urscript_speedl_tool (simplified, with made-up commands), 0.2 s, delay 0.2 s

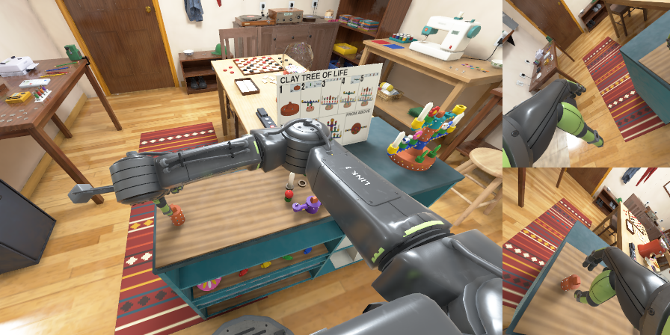R -212 427 303, 1 100 1, -24 -1 97, 52, tips 15 13 124, 23 80 125, 6 80 125, -10 40 66, -22 39 60. L -485 271 139, 0 100 1, 30 1 -95, 96, tips 15 12 123, 21 -106 124, 4 -106 125, -13 -107 122, -28 -104 102. Base. Camera 535, 0 71 71, 100 0 0

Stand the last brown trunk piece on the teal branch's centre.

right: speedl(in_tool([0.001, -0.001, 0.025, 0.00, 0.00, -0.02]), a=5)
right: rq_move(119)
right: set_thumb([0.000, 0.008, 0.000])
right: set_index([0.000, 0.000, 0.000])
right: set_middle([0.000, 0.000, 0.000])
right: set_ring([0.000, 0.000, 0.000])
right: set_little([0.000, 0.000, 0.000])
left: speedl(in_tool([0.000, 0.000, 0.000, 0.00, 0.00, 0.00]), a=5)
left: rq_move(0)
left: set_thumb([0.000, 0.000, 0.000])
left: set_index([0.000, 0.000, 0.000])
left: set_middle([0.000, 0.000, 0.000])
left: set_ring([0.000, 0.000, 0.000])
left: set_little([0.000, 0.000, 0.000])
set_base([0.000, 0.000, 0.00])
